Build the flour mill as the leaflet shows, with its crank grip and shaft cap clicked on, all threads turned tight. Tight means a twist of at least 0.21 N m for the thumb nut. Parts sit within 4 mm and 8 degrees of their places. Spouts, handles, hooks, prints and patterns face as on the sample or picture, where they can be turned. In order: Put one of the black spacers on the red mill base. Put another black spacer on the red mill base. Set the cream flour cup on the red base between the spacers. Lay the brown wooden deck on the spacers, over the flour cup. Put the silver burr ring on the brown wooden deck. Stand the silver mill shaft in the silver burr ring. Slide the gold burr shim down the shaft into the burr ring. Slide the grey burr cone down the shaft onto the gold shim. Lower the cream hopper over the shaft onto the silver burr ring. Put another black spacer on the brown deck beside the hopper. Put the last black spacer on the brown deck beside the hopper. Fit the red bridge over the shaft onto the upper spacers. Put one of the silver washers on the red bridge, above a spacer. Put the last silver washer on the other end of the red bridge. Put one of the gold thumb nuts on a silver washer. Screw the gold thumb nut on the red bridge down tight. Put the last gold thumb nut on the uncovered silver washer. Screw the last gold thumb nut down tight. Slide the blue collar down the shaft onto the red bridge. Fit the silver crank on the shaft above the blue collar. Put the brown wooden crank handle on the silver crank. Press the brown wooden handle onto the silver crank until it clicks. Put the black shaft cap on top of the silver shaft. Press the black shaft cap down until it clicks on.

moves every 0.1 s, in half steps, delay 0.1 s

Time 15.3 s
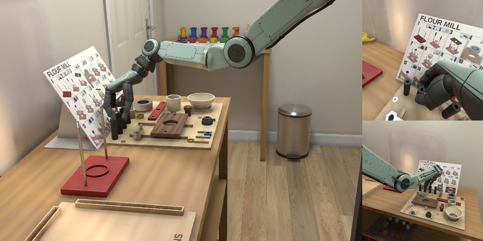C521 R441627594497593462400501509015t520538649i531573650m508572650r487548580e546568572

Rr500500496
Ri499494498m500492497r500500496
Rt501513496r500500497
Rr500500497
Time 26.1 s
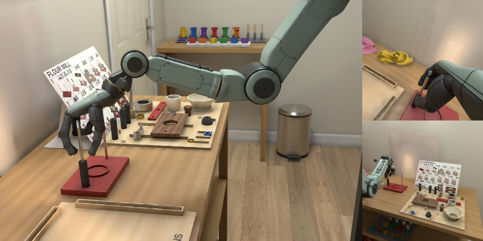C521 R432611497492595469401494508032t519530649i531581650m508582650r487549579e551581526

R503410548
R504418564498500498500
R505434580
R506450592498500496500
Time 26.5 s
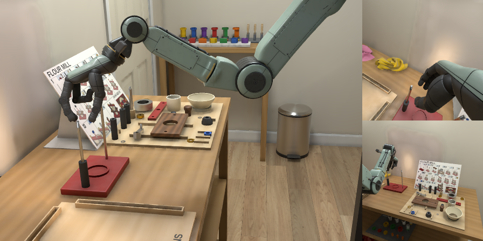C521 R433591507492594468401495509032t519530649i531581650m508582650r487549579e546578530

R506468600
R506480604498500498500
R509494606498500498500
R509500606498500498500
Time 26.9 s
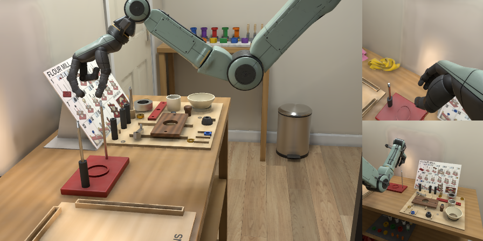C521 R435583529493594467400496509032t519530649i531581650m508582650r487549579e543575540

R506502604498500496500
R506504602498500496500
R506512600498500498500
R506518594
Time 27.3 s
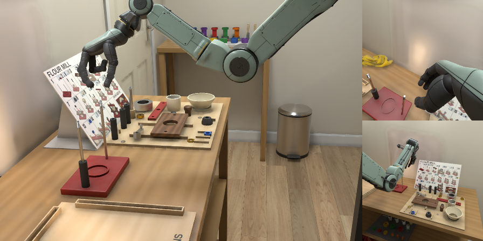C521 R437584552496594465400499509032t519530649i531581650m508582650r487549579e542573552

R507528584498502500500
R507538574
R506548560500500498500
R503554550500500498500
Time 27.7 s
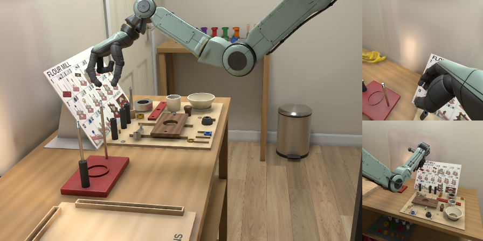C521 R438590571496593463400499509032t519530649i531581650m508582650r487549579e544571561

R502558538
R502558528
R503558518
R503556512
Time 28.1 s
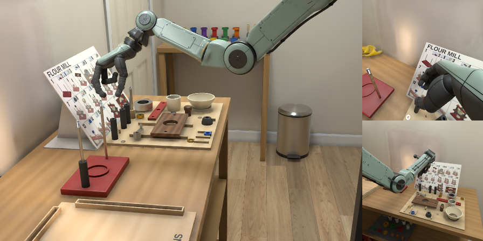C521 R439603580497593463400500509032t519530649i531581650m508582650r487549579e545571565

R500556506
R500552504
R500544502
R500534500
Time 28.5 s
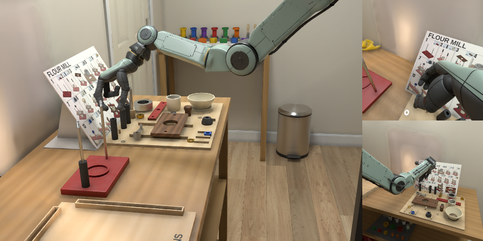C521 R439615581497593463400500509032t519530649i531581650m508582650r487549579e547572565

R500518500
R500504500
hold
hold
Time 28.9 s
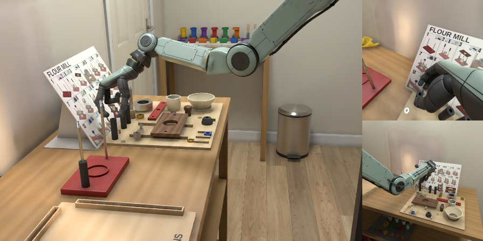C521 R439620582496593463400500510032t519530649i531581650m508582650r487549579e547573564

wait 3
R500508500
R500518500
R500524500
R500526500
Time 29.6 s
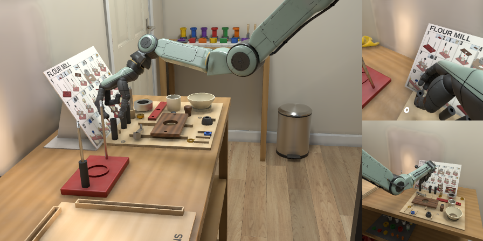C521 R439622582497593463400500509032t519530649i531581650m508582650r487549579e547573564

R500522500
R502516500
R500510500
hold
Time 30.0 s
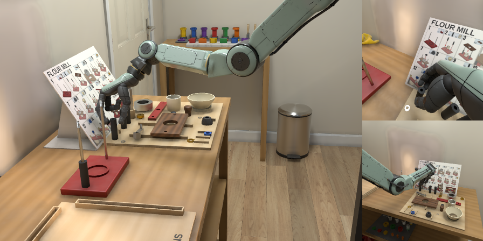C521 R439626582497593463400500509032t519530649i531581650m508582650r487549579e547573564

hold
hold
Rt500504500i500497500m500496500
Rt500505500i500496500m500495500
Rt500505500i500496500m500495500
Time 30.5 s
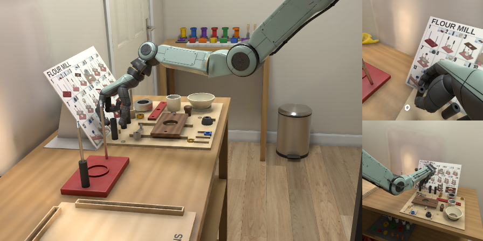C521 R439627582496593463400500509030t519531649i531580650m508581650r487549579e547573564

Rt500504500i500495500m500495500
Rt500504500i500495500m500495500
Rt500504500i500495500m500495500
Rt500505500i500495500m500494500
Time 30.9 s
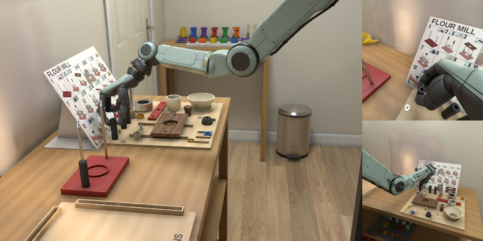C521 R439627582496593463400500510018t520537649i531574650m508574650r487549579e547573564

Rt500501500i499499500m500499500
Rt501508498i499497499m500497498r500500499
Rt501516494i498494497m500494496r500500496
Rt502520493i499491497m500492496
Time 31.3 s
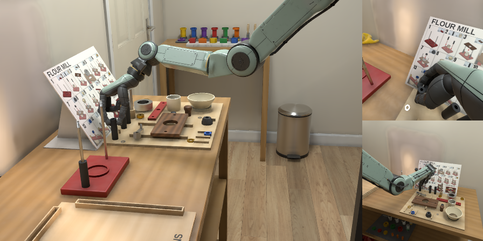C521 R439627582496593463400500510015t520538649i531573650m508572650r487549579e547573564

Rt501518494r500500496
Ri498490497m499490496r500500497
Ri498490497r500500497
Rr500501497
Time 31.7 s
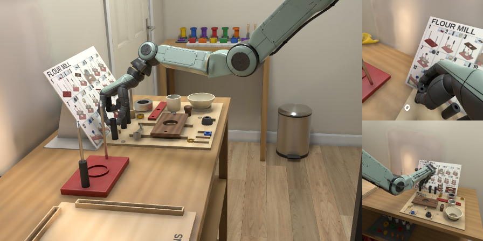C521 R439627582496593463400500510013t520540648i531572650m508572650r487549574e547573564

hold
Rt502518494r500501497
R502490500
R502474500r500501497
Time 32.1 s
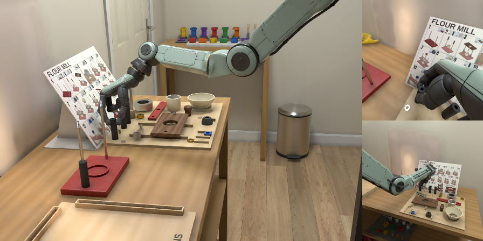C521 R439627582496593463400500510012t519540648i531572650m507571650r487550571e547573564

R500450498
R500422494
R501404482
R500400466
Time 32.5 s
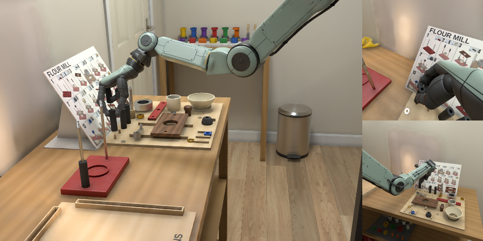C521 R439616581496593463400500510012t520540648i531572650m507571650r487551568e547573564

R499408448
R500418434
R501428422
R501432416
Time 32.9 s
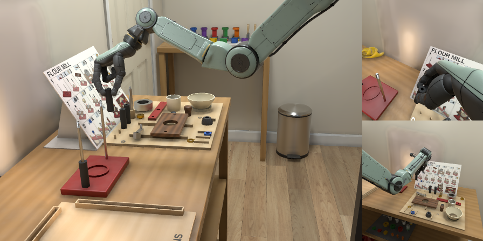C521 R439596570496593464400500510012t520540648i531572650m507571650r487551568e546573560

R501432416
R501432418
R501436418
R501438418
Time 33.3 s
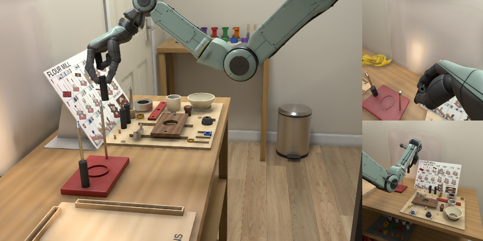C521 R439581552496593463400500510012t520540648i531572650m507571650r487551568e543573553

R500460434500498500500
R500496462
R501516484
R502512498
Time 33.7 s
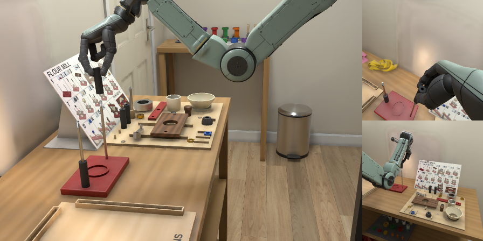C521 R439573538496593464400500509012t520541648i531572650m507571650r487551568e540572546

Rt500517495m500491496r500501500
hold
hold
hold
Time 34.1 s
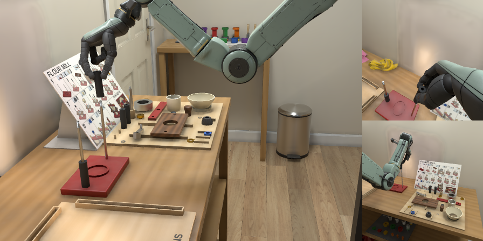C521 R439574538496593463400500509012t520541648i531572650m507571650r487552568e541573546

hold
hold
hold
hold
R500504500504500502500
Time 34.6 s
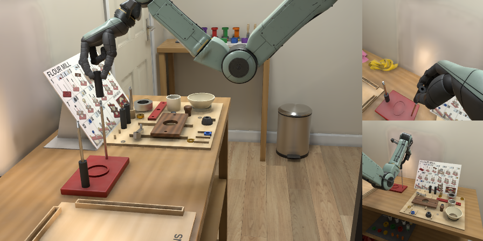C521 R439574538496593463400500509012t520541648i531572650m508571650r487552568e541573546

R502506498508500504500
R504508498510500505500
R504508498510500505500
R502508498
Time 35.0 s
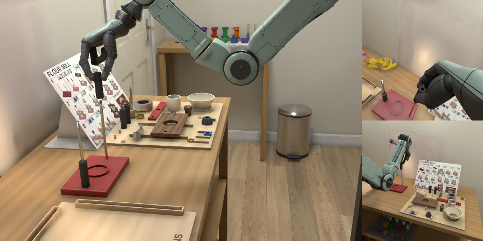C521 R439576537494595468400497509012t520541648i531572650m508571650r487552568e542574545

R500506500
R500508500
R500510500
R500508500
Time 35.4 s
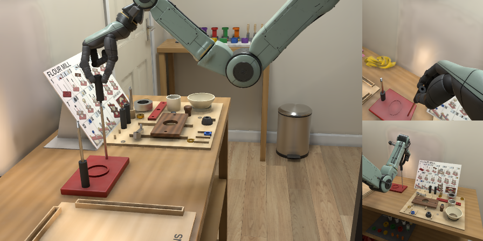C521 R440577537493595471400496509012t520541648i531572650m508571650r487552568e543575544

R500506500
hold
hold
hold
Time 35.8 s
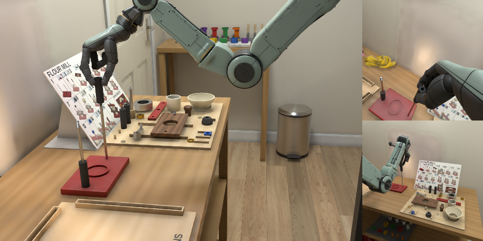C521 R439579537493595471400496509012t520541648i531572650m508571650r487552568e544576544

R502514500
R502530500
R500548500
R500560502
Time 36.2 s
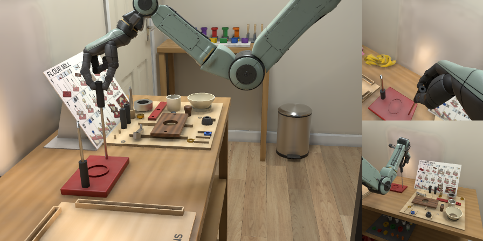C521 R440583537493595471401495509012t520541648i531572650m508571650r487552568e545577543

R500570500
R500566500
R500564500
R502564500
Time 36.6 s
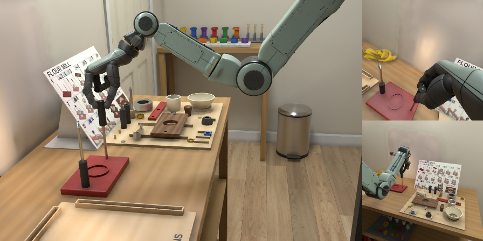C521 R440598537494595471400496509012t520541648i531572650m508571650r487552568e550581543

R502566500
R500566500
R500564500
R502560500
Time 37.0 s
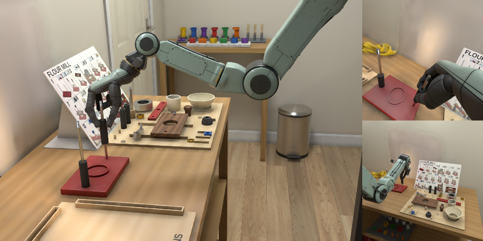C521 R440613537494595471400496509012t520541648i531572650m508571650r487552568e555584542

R500548500
R500534500
R502524500
R502518500
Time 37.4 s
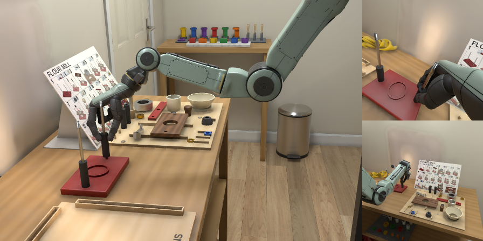C521 R440623537493595471400496509012t520541648i531572650m508571650r487552568e557585541

R500508500
hold
hold
R500500500t500508497i499495498m500495498
Rt500499500i500499500m500499500
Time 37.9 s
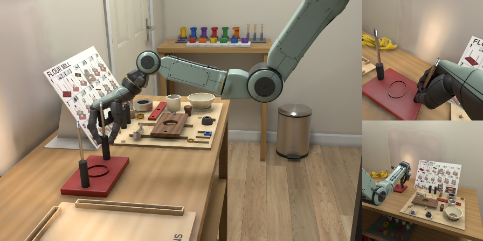C521 R440624537493595471400496509012t520541648i531572650m508571650r487552568e558586541

Ri500501500m500501500
Ri500501500
Rt500500499i500501500m500502500
Rt500499500i500501500
